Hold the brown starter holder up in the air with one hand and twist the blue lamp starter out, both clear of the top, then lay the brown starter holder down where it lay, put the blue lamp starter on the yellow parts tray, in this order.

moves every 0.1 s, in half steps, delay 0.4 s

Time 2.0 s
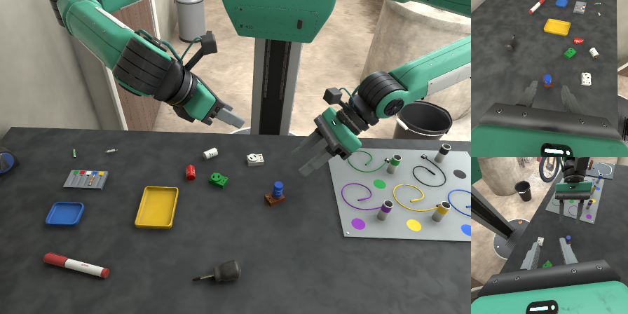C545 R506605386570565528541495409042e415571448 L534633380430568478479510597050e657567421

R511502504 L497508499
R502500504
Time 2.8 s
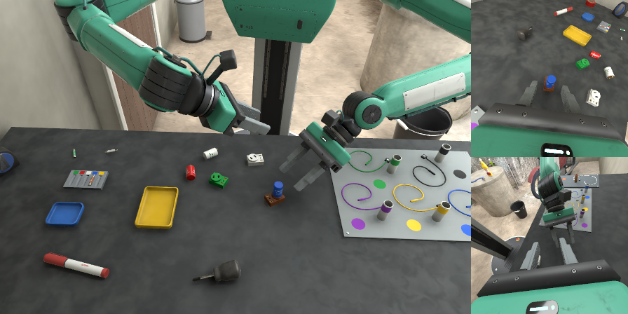C545 R516607386578557525531500405042e417577447 L531641379430563466456500590050e657582421

hold
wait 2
L489522501500498500500
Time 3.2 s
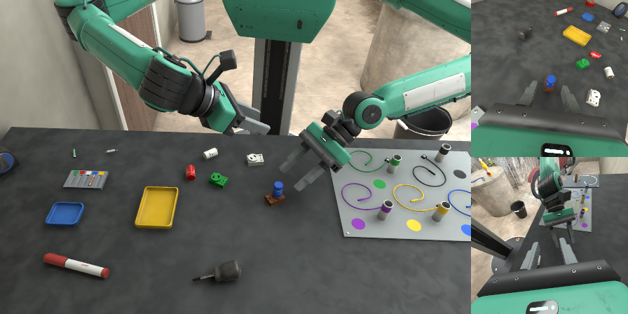C545 R515607386578557525531500405042e417577447 L531641379430563466456500590050e657582421

L478546500
R499498503 L477554498500498500500
L482542495500498500500e475530490
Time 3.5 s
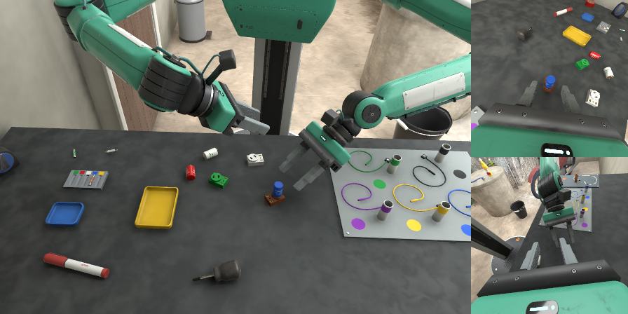C545 R515607386578557525531500405042e417577447 L531641379430563466456500590050e657581421

L489530496499496498500e480520492
L491522500
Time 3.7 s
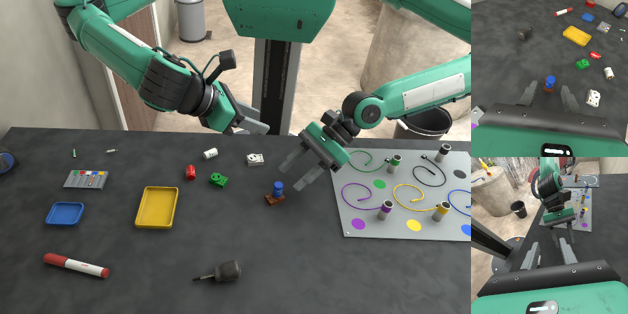C545 R515607386578558525531500405042e417577447 L530644379430563466456500590050e654586420

L496512500
hold
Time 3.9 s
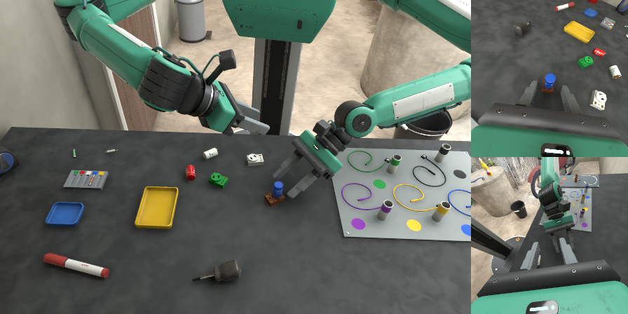C545 R515607386578557525531500405042e417576447 L527649378430563465455500589050e652589420

hold
L499498503500500500460
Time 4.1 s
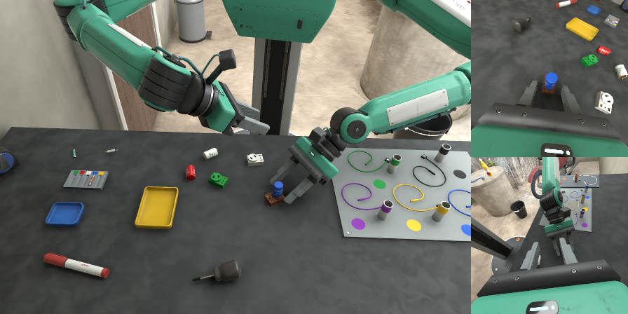C545 R515607386578557525531500405042e417576447 L526652377431563464454500589050e651591419

L499498503500500500460
L499498503500500500460
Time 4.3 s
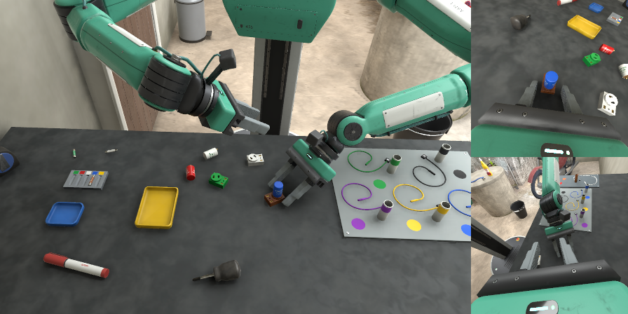C545 R515607386578557525531500405042e417576447 L526654377431563464454500589050e650591419

L499498503500500500473
R500498504500502500500 L499494503
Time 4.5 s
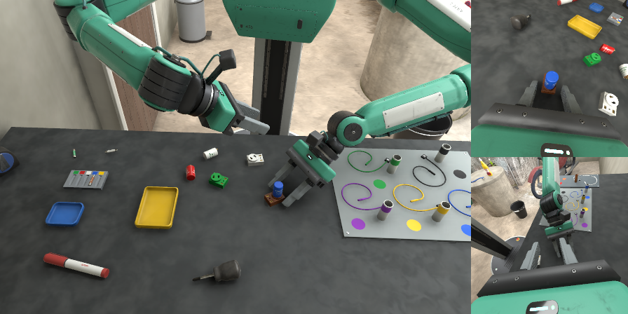C545 R515607386578557525531500405042e417576447 L526654377431563464454500589050e650591419

R503502507500506500500 L500478504
R507506510500510500500 L502456508
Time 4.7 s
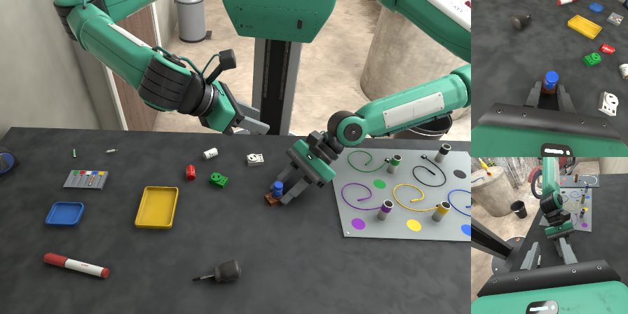C545 R515607386578557525531500405042e417576447 L526654377431563464454500589027e650591419

R513510514500516500500 L503430521
R517514516500520500500e482500513 L506414535e522454505
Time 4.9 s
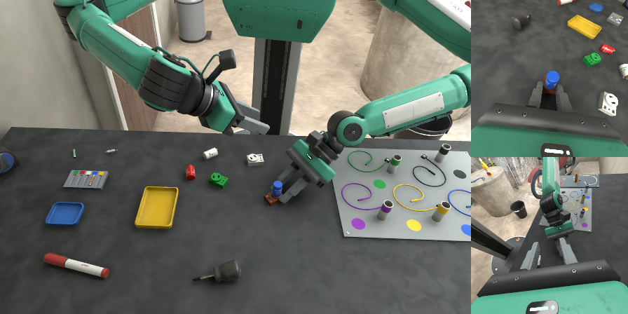C545 R515607386578557525531500405042e416576447 L526653377431563464454500589027e650591419

R519516517500522500500e481500516 L508410549e524456508
R517516516499522498500e483500515 L511416555e528458511
